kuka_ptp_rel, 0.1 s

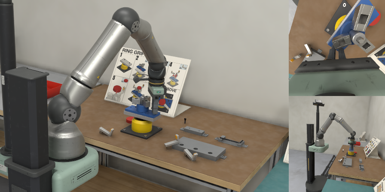R joints 28 34 27 103 -20 48 55, 552 -61 963, 0 0 -100, 72 70 0, 9. Torso joints 551. Base. Camera -1106 -1050 1691, 80 50 -32, 55 -84 4

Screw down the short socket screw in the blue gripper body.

PTP_REL {A1 -2.22, A2 -0.56, A3 -2.98, A4 0.06, A5 2.26, A6 -0.46, A7 9.90}
GRIP(0.4)
